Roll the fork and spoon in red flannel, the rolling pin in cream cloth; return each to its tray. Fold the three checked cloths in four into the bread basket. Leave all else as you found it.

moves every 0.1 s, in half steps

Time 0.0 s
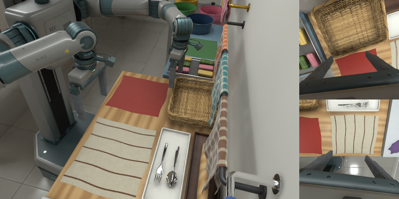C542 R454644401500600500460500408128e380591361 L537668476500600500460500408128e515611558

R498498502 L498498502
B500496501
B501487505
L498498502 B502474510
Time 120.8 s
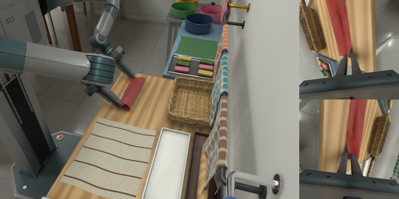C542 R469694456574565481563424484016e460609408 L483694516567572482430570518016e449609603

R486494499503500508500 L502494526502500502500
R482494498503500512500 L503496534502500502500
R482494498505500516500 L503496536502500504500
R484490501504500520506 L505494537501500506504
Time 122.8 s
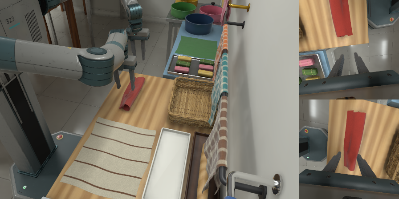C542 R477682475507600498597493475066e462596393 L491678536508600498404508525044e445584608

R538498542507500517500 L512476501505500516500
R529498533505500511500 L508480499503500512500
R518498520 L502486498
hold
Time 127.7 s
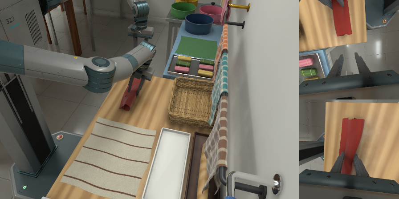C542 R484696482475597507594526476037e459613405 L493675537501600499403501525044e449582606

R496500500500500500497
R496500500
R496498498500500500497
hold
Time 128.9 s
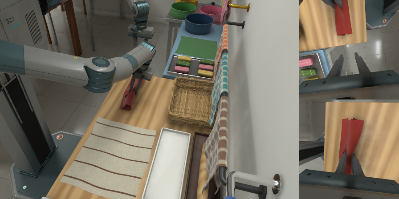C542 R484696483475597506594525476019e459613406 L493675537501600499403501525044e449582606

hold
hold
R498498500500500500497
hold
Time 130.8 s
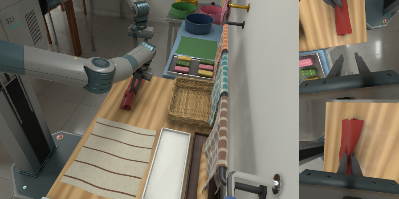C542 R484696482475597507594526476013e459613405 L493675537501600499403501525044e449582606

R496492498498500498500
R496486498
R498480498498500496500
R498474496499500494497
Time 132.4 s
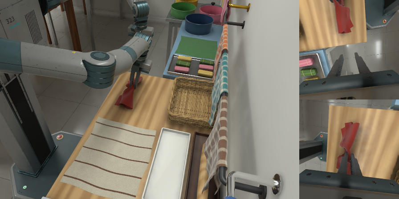C542 R484686481483598505595517475011e461605401 L493675537501600499403501525044e449582606

hold
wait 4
R498504500
R498508500500500498500
R498516502
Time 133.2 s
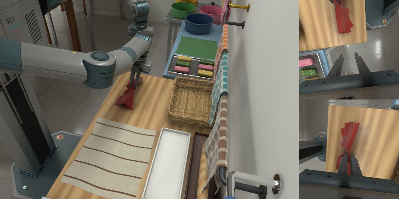C542 R484688482484599505595517475011e461605402 L493675537501600499403501525044e449582606

R496520502498500496500
R496524502
R496526502
R498526502500500498500
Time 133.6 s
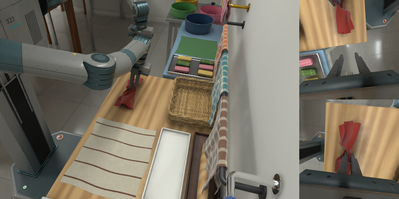C542 R484692482485599504596515475011e461608403 L493675537501600499403501525044e449582606

R498524502500500496500
R498518500
R498514500
hold
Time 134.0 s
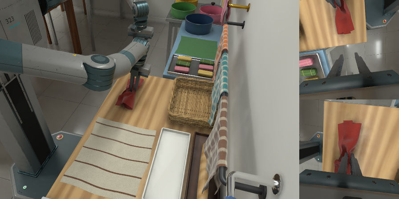C542 R484694482487599504596514475011e460609403 L493675537501600499403501525044e449582606

hold
hold
R498498500
hold
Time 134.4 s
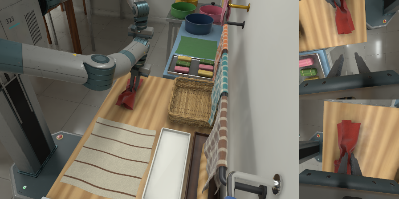C542 R484694483487599504596514475011e460609404 L493675537501600499403501525044e449582606

hold
R498500498
hold
R496498498500500500500
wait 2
R498498500
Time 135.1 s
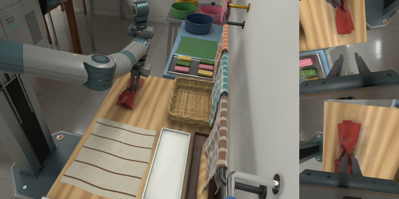C542 R484694483486599504596514475011e460609404 L493675537501600499403501525044e449582606

R498498500500500500507
hold
hold
hold
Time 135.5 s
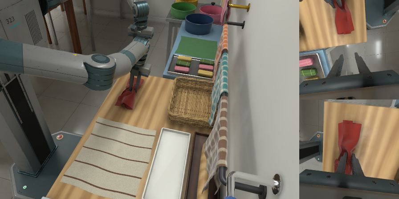C542 R484694483486599503596514475018e460609404 L493675537501600499403501525044e449582606

R498498498500500498510
hold
R498498498500500500510
hold
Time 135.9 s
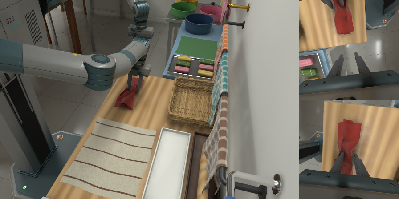C542 R485694483487599503596514475038e460609404 L493675537501600499403501525044e449582606

R498498500500500500506
hold
hold
R496498498
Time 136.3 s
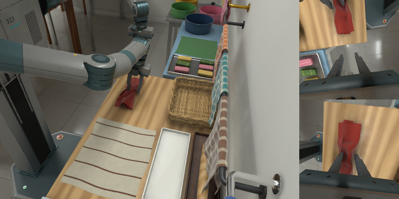C542 R484694483487599503596514475044e460609404 L493675537501600499403501525044e449582606

hold
hold
hold
R496494498500500496500
R496488496499500492503
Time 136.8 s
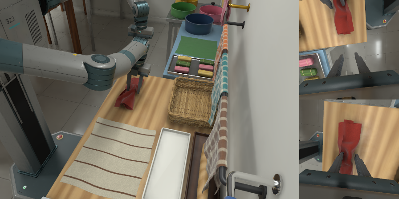C542 R484693483488599503596513475044e460609403 L493675537501600499403501525044e449582606

R496474496497500488500
R499460494495500484500
R499452494495500484500
R499450494497500486504
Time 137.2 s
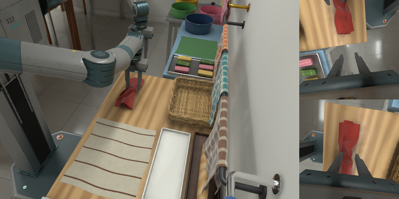C542 R484687482497600501597503475051e461604401 L493675537501600499403501525044e449582606

R499456494499500490500
R497462490
R498468478
R497472462498500500503
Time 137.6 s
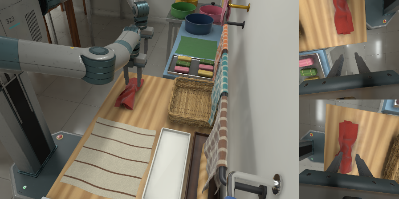C542 R484681480500600501597500475054e462599399 L493675537501600499403501525044e449582606

R495474441e498480452
R495476427e496480437
R494478411e491476419
R495478401500500500503
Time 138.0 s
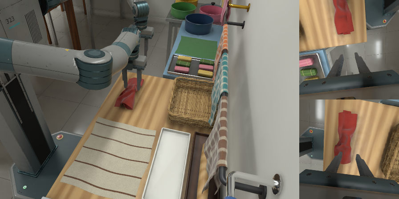C542 R484678469501600500597499475054e461595388 L493675537501600499403501525044e449582606

R496478393
R494480391
R494484391
R496486393
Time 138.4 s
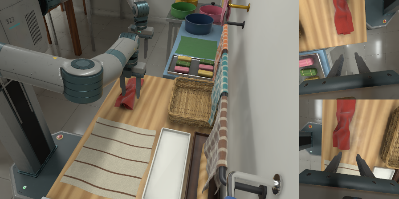C542 R484674448501600500597499475057e457592370 L493675537501600499403501525044e449582606

R497486401
R496488409500500502503
R497492425e473492441
R495494441e480490458
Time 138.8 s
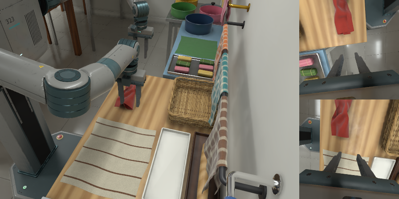C542 R484672434500600501597500475060e452591357 L493675537501600499403501525044e449582606

R497496464
hold
hold
hold
hold
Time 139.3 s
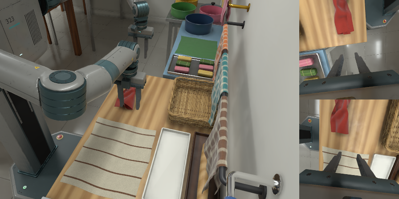C542 R484672430500600500597500475060e450590353 L493675537501600499403501525044e449582606

hold
B497503500
B489511500
B478522500
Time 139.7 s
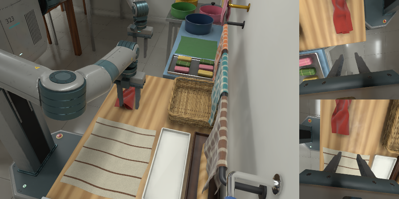C542 R482673433500600501597501475060e449590356 L492675539500600500403500525044e448582608

B468532499
B462538499
B461538500
B466533500
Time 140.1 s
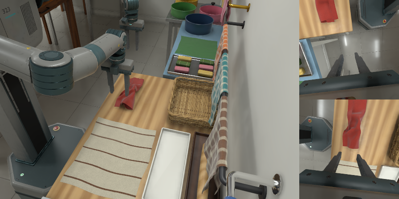C542 R469672454500600500597500475060e438590374 L479675560501600499403501525044e436582626

B475525499
B487514499
hold
hold
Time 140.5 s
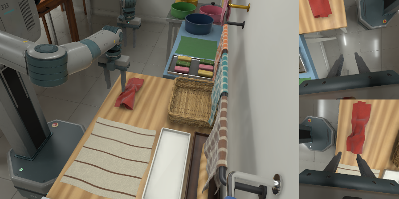C542 R466672459500600500597500475060e432590382 L476675565501600499403501526044e433582634

hold
hold
hold
hold
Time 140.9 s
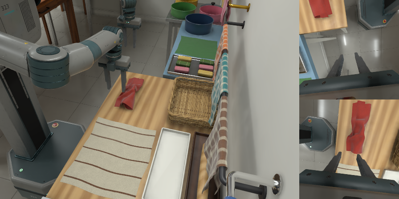C542 R466672459500600500597500475060e433590382 L476675566501600499403501525044e432582634

hold
hold
hold
hold
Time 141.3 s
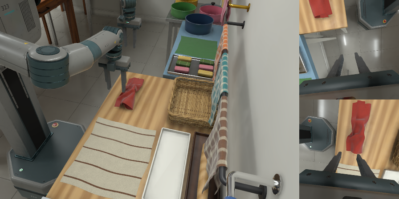C542 R466672459500600500597500475060e433590382 L476675565501600499403501526044e432582634

hold
hold
R496500500500500500494 L499498484500500500496
R496502500500500500486 L501498468500500500491
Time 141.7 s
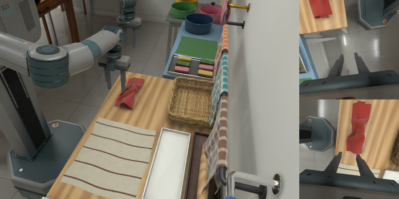C542 R466672459500600500597500475057e433590382 L476675565501600499403501526042e433582634

R496504500 L500500452
R496506502500500500490 L501502444500500500493
R496506504 L500504436
R495508506500500500491 L500504430500500500494
